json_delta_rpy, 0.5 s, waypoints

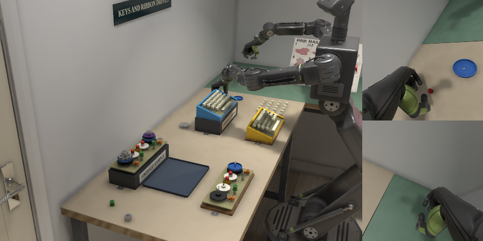R 523 -459 999, 0 0 -100, 94 -33 0, 9, tips 17 30 106, 18 65 108, 6 43 74, -10 40 66, -22 39 59. L 594 -135 849, -1 0 -100, -82 58 1, 14, tips 17 -26 107, 17 -67 108, 6 -43 74, -10 -40 66, -21 -39 60. Base. Camera -46 1935 1687, 36 -84 -41, -92 -39 0

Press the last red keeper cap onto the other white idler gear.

{"right": {"position": {"x": 0.0, "y": 0.1, "z": 0.0}, "thumb": {"thumb_x": 0.0, "thumb_y": -0.1, "thumb_z": 0.0}, "index": {"index_x": 0.1, "index_y": 0.4, "index_z": 0.1}, "middle": {"middle_x": -0.1, "middle_y": 0.1, "middle_z": 0.2}, "ring": {"ring_x": -0.1, "ring_y": 0.6, "ring_z": -0.8}, "little": {"little_x": 0.9, "little_y": 0.5, "little_z": -0.4}}, "left": {"position": {"x": -0.3, "y": 1.4, "z": -1.0}, "rotation": {"roll": -0.1, "pitch": -0.1, "yaw": 0.0}, "thumb": {"thumb_x": 0.0, "thumb_y": 0.2, "thumb_z": 0.1}, "index": {"index_x": -0.4, "index_y": -0.3, "index_z": 0.2}, "middle": {"middle_x": 0.0, "middle_y": 0.0, "middle_z": -0.2}, "little": {"little_x": -0.3, "little_y": 0.2, "little_z": -0.3}}, "base": {"forward": 0.1, "left": 0.0, "turn_left": 0.0}}
